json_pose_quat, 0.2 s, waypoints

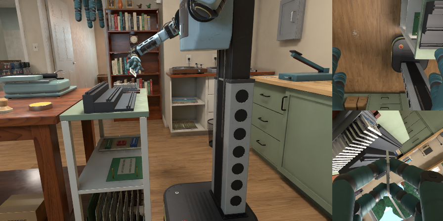R 356 -391 931, 2 89 -46, -79 29 54, 0, tips 19 -6 130, 19 7 131, -19 7 130, -19 -6 130. L 438 268 1114, 0 0 -100, 0 -100 0, 112, tips 19 66 131, 19 -66 131, -19 -66 131, -19 66 131. Base. Camera 293 964 1005, -9 -97 -24, -99 10 -2
{"right": {"position": [0.356, -0.391, 0.931], "rotation": [0.236, -0.370, 0.769, 0.465], "gripper": 0.000, "thumb": [0.019, -0.006, 0.130], "index": [0.019, 0.007, 0.131], "middle": [-0.019, 0.007, 0.130], "ring": [-0.019, -0.006, 0.130]}, "left": {"position": [0.438, 0.268, 1.114], "rotation": [0.001, -1.000, 0.000, 0.001], "gripper": 0.112, "thumb": [0.019, 0.066, 0.131], "index": [0.019, -0.066, 0.131], "middle": [-0.019, -0.066, 0.131], "ring": [-0.019, 0.066, 0.131]}, "base": [0.000, 0.000, 0.000]}

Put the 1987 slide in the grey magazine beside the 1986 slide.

{"right": {"position": [0.397, -0.379, 0.933], "rotation": [0.191, -0.554, 0.733, 0.344], "thumb": [0.019, 0.017, 0.117], "index": [0.019, -0.027, 0.106], "middle": [-0.019, -0.025, 0.107], "ring": [-0.019, 0.026, 0.107]}, "left": {"rotation": [0.000, -1.000, 0.000, 0.001]}}
